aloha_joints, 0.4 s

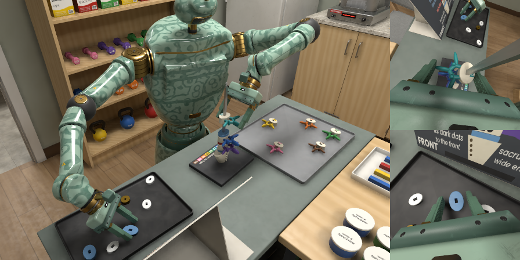R joints 97 54 -102 46 -55 74 -109, 664 -431 772, 35 59 -73, 87 -50 1, 51. L joints 133 29 -108 111 -90 41 2, 532 -32 964, 25 -63 -73, -93 -36 -1, 84. Torso joints 174. Base. Camera 1227 -463 1503, -75 32 -58, 40 91 -1
[2.315, 0.505, -1.885, 1.936, -1.578, 0.722, 0.039, 0.76, 1.693, 0.948, -1.776, 0.795, -0.958, 1.290, -1.908, 0.47, 0.174, 0.000, 0.000, 0.000]

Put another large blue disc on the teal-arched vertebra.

[2.243, 0.491, -1.946, 1.955, -1.711, 0.637, 0.147, 0.67, 1.690, 0.947, -1.776, 0.794, -0.958, 1.289, -1.906, 0.24, 0.174, 0.000, 0.000, 0.000]
